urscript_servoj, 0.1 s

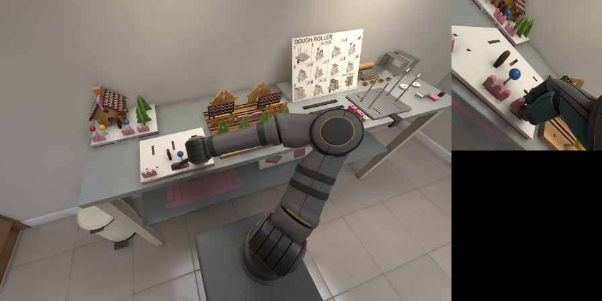R joints 60 48 96 135 -97 61 91, 424 116 908, 1 -2 -100, 100 -5 1, 3, tips 12 31 104, 18 46 106, 3 47 105. Torso joints 507. Base. Head -18 52. Camera 11 135 1472, 59 -19 -79, -31 -95 0
servoj([1.0515, 0.8448, 1.6750, 2.3502, -1.6891, 1.0574, 1.5868])
rq_move(244)
set_thumb([0.012, 0.031, 0.104])
set_index([0.018, 0.046, 0.106])
set_middle([0.003, 0.047, 0.105])
set_torso([0.507])
set_base([0.000, 0.000, 0.0000])
set_head([-0.3136, 0.9068])

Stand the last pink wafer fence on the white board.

servoj([1.0423, 0.8448, 1.6552, 2.3570, -1.7077, 1.0496, 1.6040])
rq_move(255)
set_thumb([0.015, 0.042, 0.100])
set_index([0.017, 0.037, 0.102])
set_middle([0.004, 0.043, 0.103])
set_base([0.000, 0.000, -0.0004])
